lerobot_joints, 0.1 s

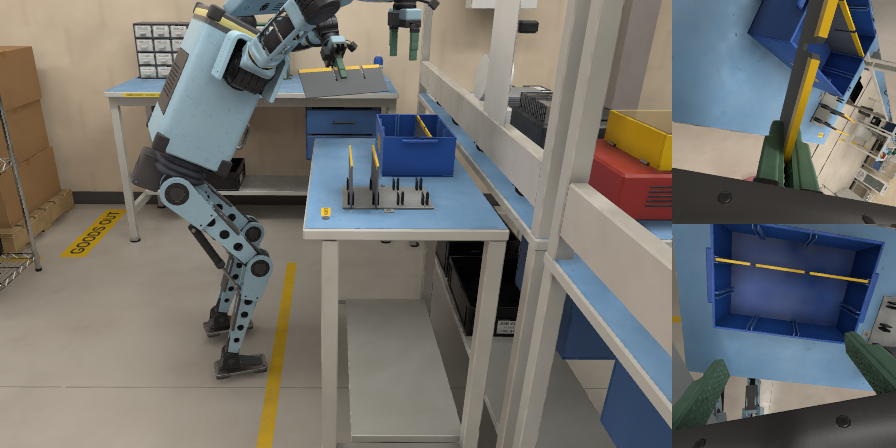R joints 2 132 40 85 126 -98 21, 484 -398 1177, 1 -1 -100, 0 -100 1, 110. L joints 125 14 -78 108 -86 55 -83, 398 -148 1084, 2 -71 -70, 0 -70 71, 3. Torso joints 391. Base. Camera -274 -1852 1348, 33 86 -40, 93 -36 1
{"right_j1.pos": 1.6, "right_j2.pos": 132.0, "right_j3.pos": 40.1, "right_j4.pos": 85.0, "right_j5.pos": 126.1, "right_j6.pos": -97.8, "right_j7.pos": 21.5, "right_grip.pos": 100, "left_j1.pos": 125.2, "left_j2.pos": 13.7, "left_j3.pos": -78.4, "left_j4.pos": 107.6, "left_j5.pos": -85.5, "left_j6.pos": 55.4, "left_j7.pos": -82.6, "left_grip.pos": 3, "t1.pos": 390.8, "forward.pos": 0.0, "left.pos": 0.0, "turn_left.pos": 0.0}

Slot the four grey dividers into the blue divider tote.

{"right_j1.pos": 1.7, "right_j2.pos": 131.9, "right_j3.pos": 40.1, "right_j4.pos": 85.0, "right_j5.pos": 126.1, "right_j6.pos": -97.8, "right_j7.pos": 21.4, "right_grip.pos": 100, "left_j1.pos": 125.3, "left_j2.pos": 13.5, "left_j3.pos": -78.5, "left_j4.pos": 107.5, "left_j5.pos": -85.6, "left_j6.pos": 55.5, "left_j7.pos": -82.6, "left_grip.pos": 1, "t1.pos": 390.9, "forward.pos": 1.1, "left.pos": -17.8, "turn_left.pos": -2.0}
